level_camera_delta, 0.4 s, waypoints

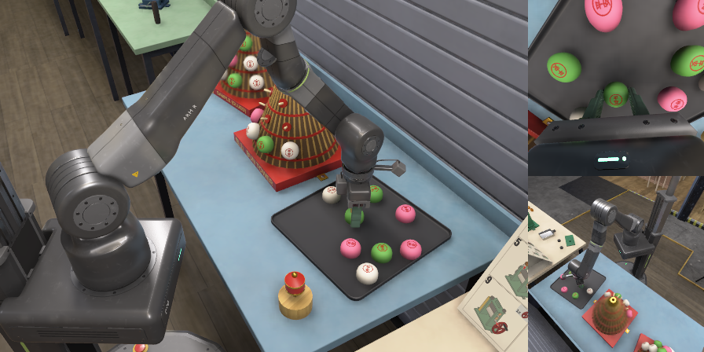R 162 843 842, 0 100 0, -4 0 -100, 44. Base. Camera 864, -4 65 76, 100 6 0

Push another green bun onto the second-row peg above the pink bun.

R498483502500500500490 B500500500
